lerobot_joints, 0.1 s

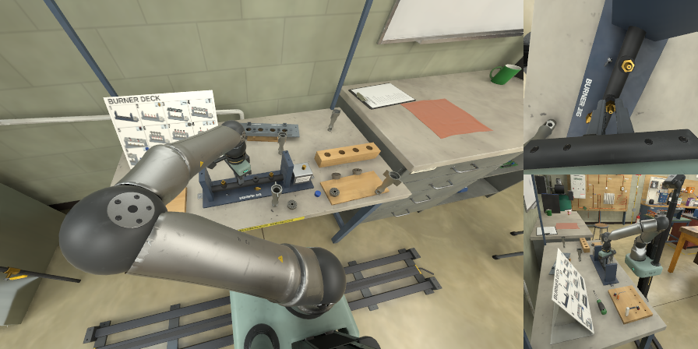R joints -82 49 -84 123 56 65 34, 420 137 72, 0 0 -100, 91 42 0, 13. Torso joints 432. Base. Camera 5 135 635, 59 -12 -80, -20 -98 0
{"j1.pos": -82.3, "j2.pos": 49.2, "j3.pos": -84.3, "j4.pos": 123.1, "j5.pos": 56.2, "j6.pos": 65.3, "j7.pos": 34.0, "grip.pos": 12, "t1.pos": 431.6, "forward.pos": 0.0, "left.pos": 0.0, "turn_left.pos": 0.0}

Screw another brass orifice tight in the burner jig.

{"j1.pos": -82.3, "j2.pos": 49.2, "j3.pos": -84.3, "j4.pos": 123.1, "j5.pos": 56.2, "j6.pos": 65.3, "j7.pos": 34.0, "grip.pos": 21, "t1.pos": 431.5, "forward.pos": 0.0, "left.pos": 0.0, "turn_left.pos": 0.0}
